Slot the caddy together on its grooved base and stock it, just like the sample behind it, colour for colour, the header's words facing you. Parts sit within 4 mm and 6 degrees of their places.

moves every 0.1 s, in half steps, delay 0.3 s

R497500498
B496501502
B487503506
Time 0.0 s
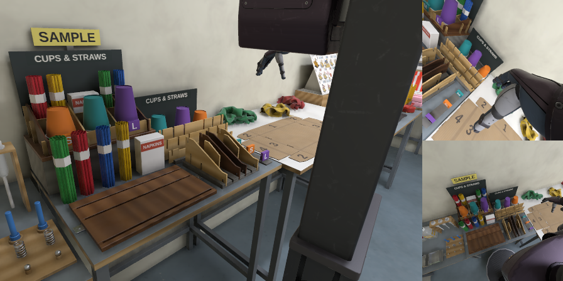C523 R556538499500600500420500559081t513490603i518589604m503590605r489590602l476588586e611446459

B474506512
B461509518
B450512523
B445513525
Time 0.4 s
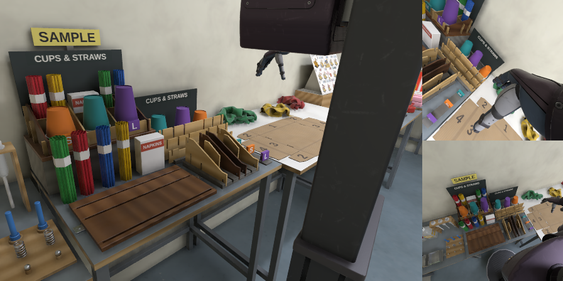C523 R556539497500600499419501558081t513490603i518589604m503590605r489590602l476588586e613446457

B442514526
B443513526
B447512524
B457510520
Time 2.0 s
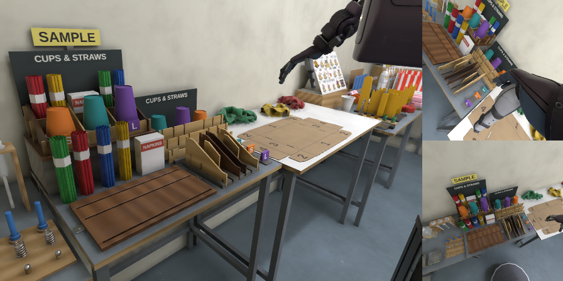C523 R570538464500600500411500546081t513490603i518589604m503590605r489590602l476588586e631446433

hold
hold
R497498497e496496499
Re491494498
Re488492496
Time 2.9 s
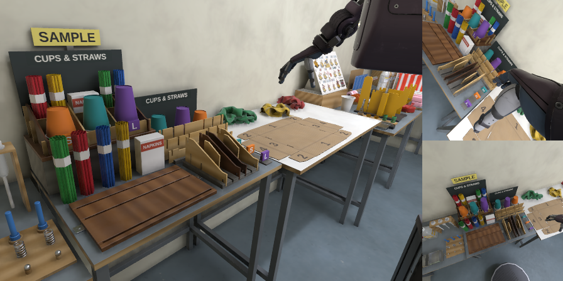C523 R569538464500600500411500546081t513490603i518589604m503590605r489590602l476588586e629445432

Re463484485
Re459484484
Re454486483
Re454488480
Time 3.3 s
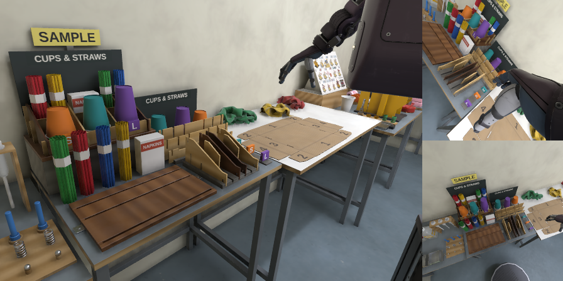C523 R570538464500600500411500547081t513490603i518589604m503590605r489590602l476588586e623442430

Re454492480
R500500497e458496481
Re466500482
Re470502483
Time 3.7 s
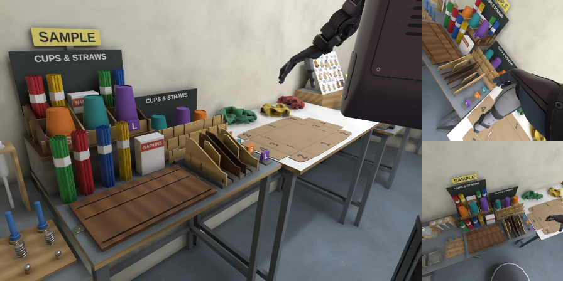C523 R569538464500600500411500546081t513490603i518589604m503590605r489590602l476588586e614439426

R498500499e475504487
Re484506492
R498502499
hold
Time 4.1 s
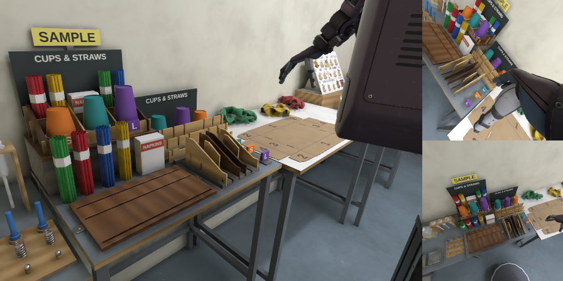C523 R570538464500600500411500546081t513490603i518589604m503590605r489590602l476588586e608439422

hold
hold
R497500497
hold
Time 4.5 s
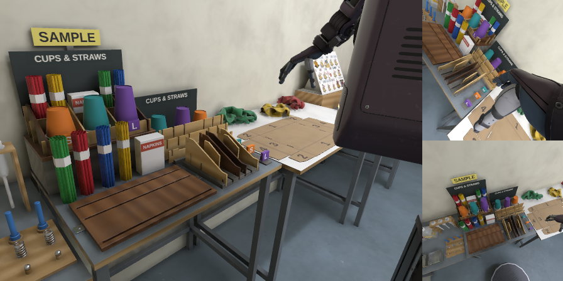C523 R570538464500600500411500546081t513490603i518589604m503590605r489590602l476588586e607440421

hold
E499492
E496472
E493448
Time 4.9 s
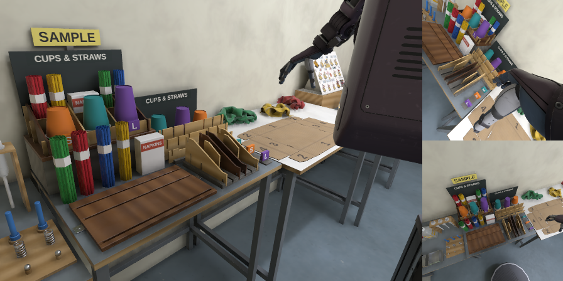C523 R569538464500600500411500546081t513490603i518589604m503590605r489590602l476588586e608440421

E491437
E493448
hold
hold
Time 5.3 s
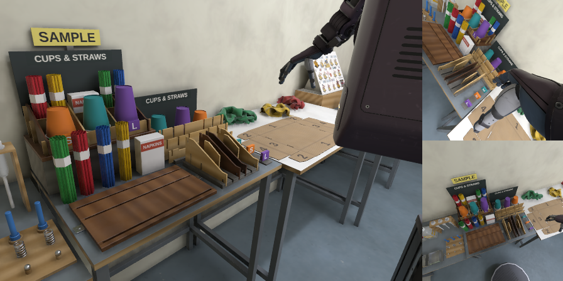C523 R569538464500600500411500546081t513490603i518589604m503590605r489590602l476588586e608440421

hold
hold
hold
hold
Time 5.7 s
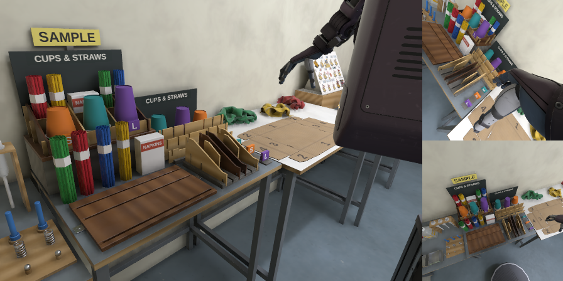C523 R569538464500600500411500546081t513490603i518589604m503590605r489590602l476588586e608440421

hold
R497500500499502502500
R494498501496506505500
R489496504494512511500
R482494507491518518500e511514506
R476494512487526528500e517520510
R471490518482534534500
R465484526476540542500
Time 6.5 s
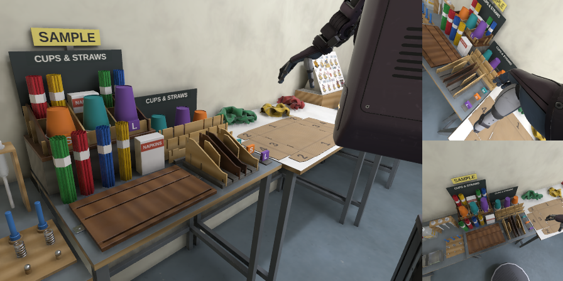C523 R567537465492600496416495553081t513490603i518589604m503590605r489590602l476588586e609441422

R463480532471544551500
R461476541465550559500e540546523
R461470551460556565500e538552526
R462466559456558572500e537558528
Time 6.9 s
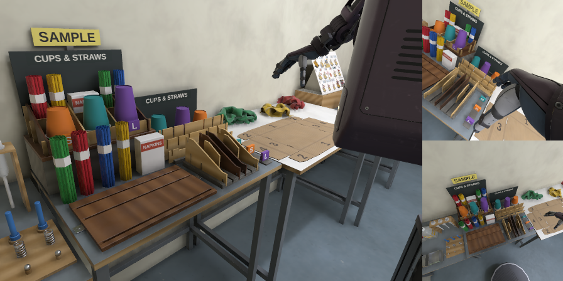C523 R561535469467594488432485572081t513490603i518589604m503590605r489590602l476588586e615447425

R469464567454560578500
R476462577448562586500
R485464586443562592500
R494472594438562596500
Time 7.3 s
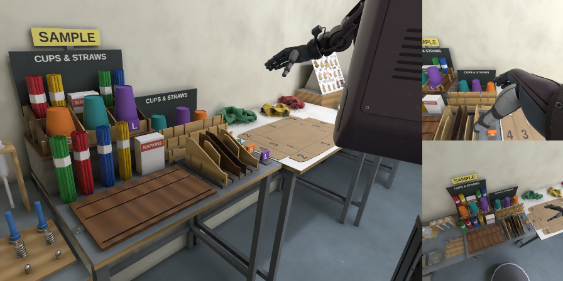C523 R552527482418556488479490597081t513490603i518589604m503590605r489590602l476588586e623458430

R503486595435562599500e508586536
R508500592433562602500e499590537
R511518588431562604500e489588537
R508538579430560602500e473582539
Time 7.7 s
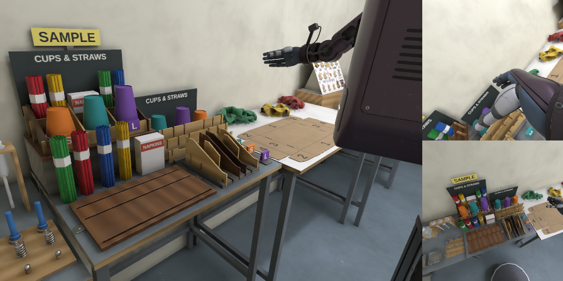C523 R550519502402493519516532593081t513490603i518589604m503590605r489590602l476588586e626474437

R500558566427560603500e460580540
R488572549427558600500e454574538
R474582531425558596500e443568535
R461582515424556593500
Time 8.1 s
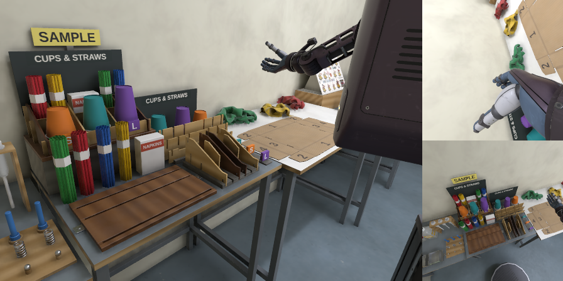C523 R554525521443455569505581558081t513490603i518589604m503590605r489590602l476588586e622491445

R452576504424556590500
R447556497427554590500e440528522
R442532494431554591500e446510519
R439512491433554592500e448500516
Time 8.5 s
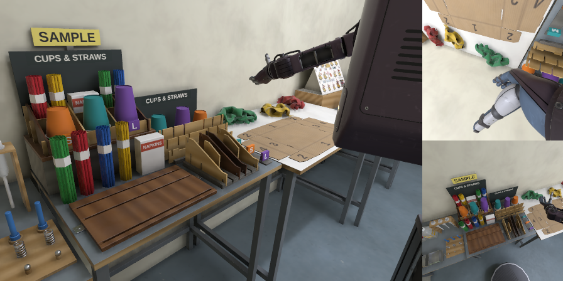C523 R549542526503482598459590517081t513490603i518589604m503590605r489590602l476588586e609503451

R430500482434552590500e452496514
R422492471434550588500e453494512
R412484461433550582500e452488511
R408476453433546572500e451488508
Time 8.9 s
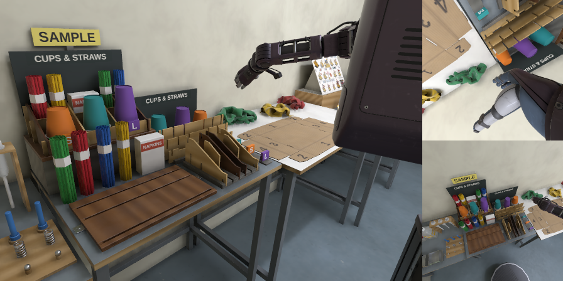C523 R539548525531534589419558506081t513490603i518589604m503590605r489590602l476588586e598505455

R409468448434542563500e452490507
R413460446437538557500e455488506
R419452448441534551500e462484504
R428448453447530543500e466482502
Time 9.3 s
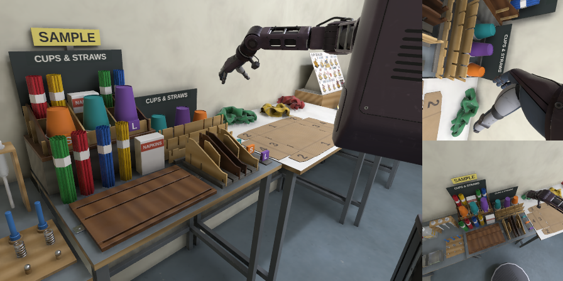C523 R518545515520587545404509525081t513490603i518589604m503590605r489590602l476588586e589502456

R439448458452524537500
R445450463459520531500
R456456469466514525500
R467464475474510518500
